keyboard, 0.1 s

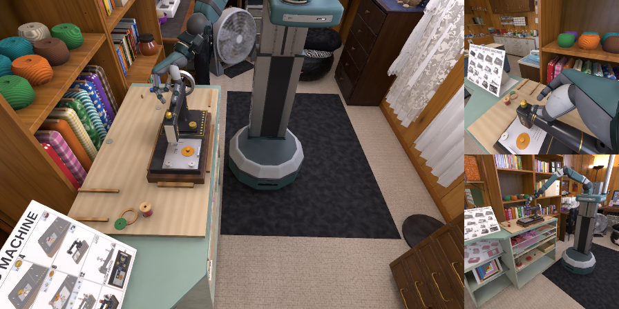R -183 472 633, 10 75 -66, -99 0 -15, 5, tips 16 32 124, 16 61 125, 6 44 74. Base. Camera 1606, 2 75 66, 100 -2 0

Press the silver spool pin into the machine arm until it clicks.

> a3 r3 w22 i2 j1 z4
